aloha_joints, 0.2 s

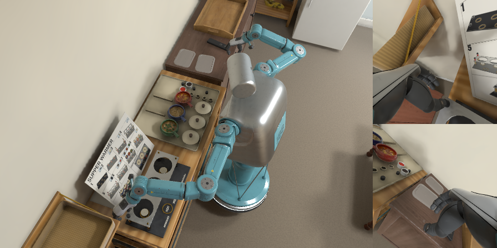R joints 117 119 -80 135 96 -71 7, 355 -438 178, 0 0 -100, 99 16 0, 37, tips 15 21 124, 24 73 125, 7 73 125. L joints 92 105 -74 80 66 -67 49, 365 769 141, 0 0 -100, -37 -93 0, 35, tips 15 -22 124, 24 -72 126, 6 -72 125. Torso joints 165. Base. Camera -83 1062 1579, 25 -51 -82, -87 -49 3
[1.609, 1.824, -1.300, 1.403, 1.144, -1.178, 0.862, 0.37, 0.015, -0.022, 0.124, 0.024, -0.072, 0.126, 0.006, -0.072, 0.125, 2.041, 2.081, -1.396, 2.349, 1.672, -1.246, 0.123, 0.39, 0.015, 0.021, 0.124, 0.024, 0.073, 0.125, 0.007, 0.073, 0.125, 0.165, 0.000, 0.000, 0.000]

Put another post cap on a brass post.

[1.637, 1.870, -1.320, 1.593, 1.136, -1.199, 0.908, 0.46, 0.016, -0.017, 0.124, 0.024, -0.077, 0.126, 0.006, -0.076, 0.125, 2.041, 2.081, -1.396, 2.349, 1.672, -1.245, 0.123, 0.39, 0.015, 0.020, 0.124, 0.024, 0.073, 0.125, 0.007, 0.073, 0.125, 0.165, 0.000, 0.000, 0.000]
